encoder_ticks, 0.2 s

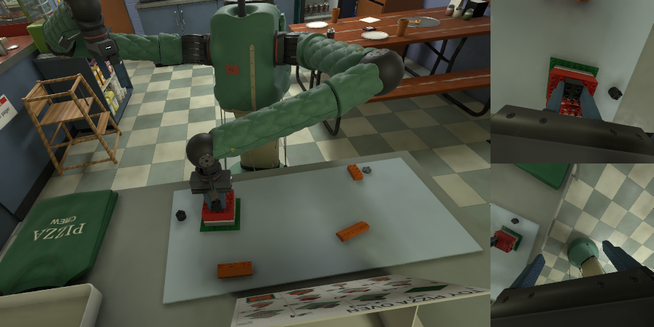R joints 115 65 -84 121 -65 108 -87, 577 -324 385, 0 0 -100, -52 -85 0, 110. L joints 103 29 -107 95 101 -79 74, 814 45 102, -1 0 -100, 19 -98 0, 30. Torso joints 575. Base. Camera 1290 279 715, -72 -20 -66, -20 98 -8
3362,2782,1097,3422,1309,3282,1053,110,3223,2374,832,3125,3196,1154,2893,30,575,0,0,2048

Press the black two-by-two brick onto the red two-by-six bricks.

3362,2782,1097,3422,1309,3282,1053,110,3220,2373,832,3123,3196,1155,2889,1,575,0,0,2048
